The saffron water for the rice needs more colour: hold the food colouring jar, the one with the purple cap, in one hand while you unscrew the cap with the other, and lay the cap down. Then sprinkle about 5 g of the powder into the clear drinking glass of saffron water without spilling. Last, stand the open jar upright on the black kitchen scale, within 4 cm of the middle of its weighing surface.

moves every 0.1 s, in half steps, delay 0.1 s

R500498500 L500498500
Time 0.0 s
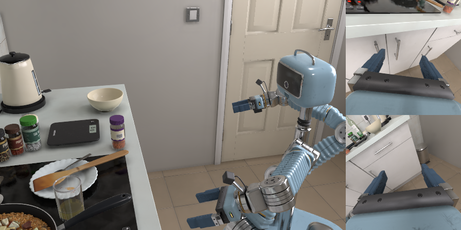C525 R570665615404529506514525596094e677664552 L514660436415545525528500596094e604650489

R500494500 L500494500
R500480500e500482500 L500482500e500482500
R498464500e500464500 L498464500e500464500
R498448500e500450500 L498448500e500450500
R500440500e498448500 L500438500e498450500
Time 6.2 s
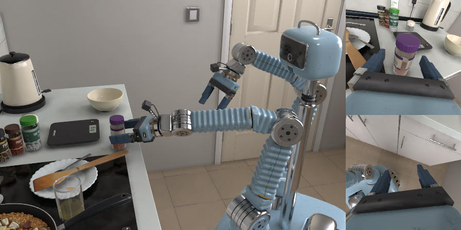C525 R533631539450585483438478575072e632620558 L452638508406526521522500598094e587622487

L498498502
hold
L502496500500500500460
L502496500500500500460
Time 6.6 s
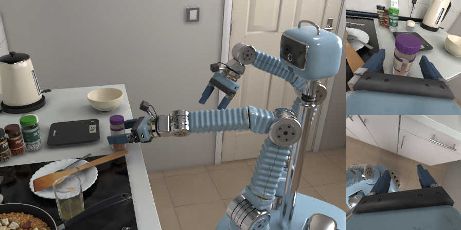C525 R533631539450585483438478575072e632620558 L451639508406526521522500598093e585621487

L502496500500500500460
L502498500500500500460
L502496500500500500460
L502496500500500500490
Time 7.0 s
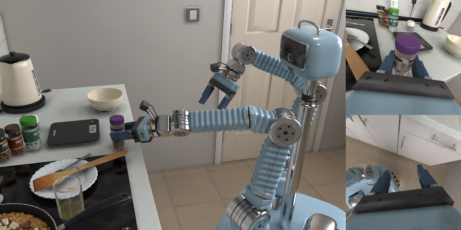C525 R533631539450585483438478575072e632620558 L451639508406526521522500598047e585621487

L502496498500500500490
L502496498500500500490
hold
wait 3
L506484499
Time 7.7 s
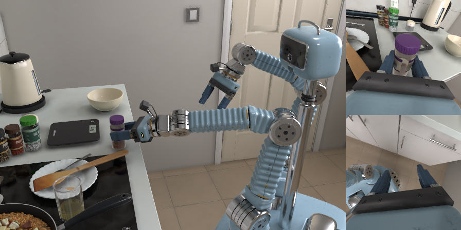C525 R533631539450585483438478575072e632620558 L451638508406526521522500598046e585621487

R500498500 L513468499500502502500
R495494497 L524448501499504504500
R485488494 L540440505496508507500
R466480488 L563452521491518514500
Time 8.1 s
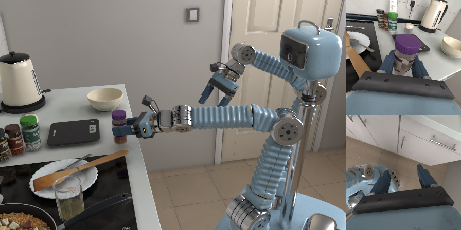C525 R532630539450585483438478575072e631620558 L453632508406525523523501597046e588622489

R449474482 L584476538483528521500
R434468476 L597502549479536528500
R430466476 L601518552477540530500
R430466476 L599532553476542531500
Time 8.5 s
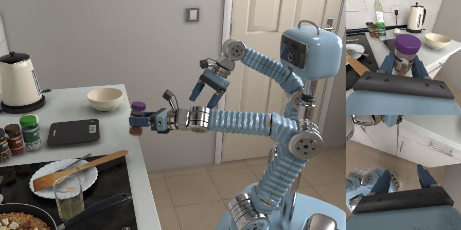C525 R524626536450585484438478575072e620620551 L467628514408516535537513592046e599626476

R436470477 L597542553476542531500
R450476484 L593546552476542531500
R469484491 L586544546479538528500
R486488497 L569534538482530523500
